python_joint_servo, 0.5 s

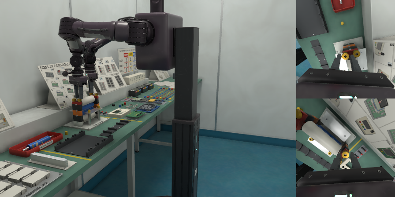R joints 103 15 -127 78 -59 19 -74, 554 -110 193, 0 0 -100, 73 -68 0, 30. L joints 95 18 -111 83 -71 7 48, 517 69 194, 0 0 -100, 95 -30 0, 30. Torso joints 850. Base. Camera -420 1302 525, 37 -90 -22, -93 -38 -1
right.servo_j([1.803, 0.268, -2.219, 1.363, -1.035, 0.331, -1.283])
right.gripper.move(0.030)
left.servo_j([1.659, 0.307, -1.942, 1.445, -1.234, 0.120, 0.835])
left.gripper.move(0.030)
torso.move(0.850)
base.move(0.000, 0.000, 0.000)

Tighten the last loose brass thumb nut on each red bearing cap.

right.servo_j([1.812, 0.265, -2.228, 1.368, -1.029, 0.338, -2.352])
left.servo_j([1.657, 0.308, -1.934, 1.445, -1.243, 0.117, 1.916])
torso.move(0.849)
